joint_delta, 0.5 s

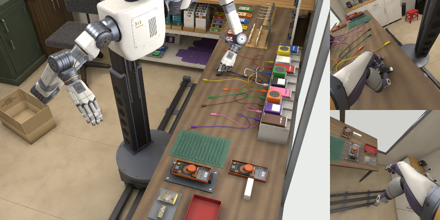R joints -14 59 57 126 75 -102 9, 360 -479 372, 0 0 -100, 100 0 0, 96, tips 15 -12 123, 21 106 124, 4 106 125, -13 107 122, -28 104 102. L joints 64 88 -128 86 -25 50 67, 203 471 1, -32 -14 -94, -41 91 1, 4, tips 18 -33 106, 18 -60 108, 6 -44 63, -10 -42 56, -22 -41 51. Torso joints 788. Base. Camera 1319 -883 1237, -58 47 -66, 67 74 -6

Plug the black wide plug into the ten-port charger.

R500499501500500500499500 L518598541572499463615496t500498499i501504498m500500502r500500501l501500501 B500500500
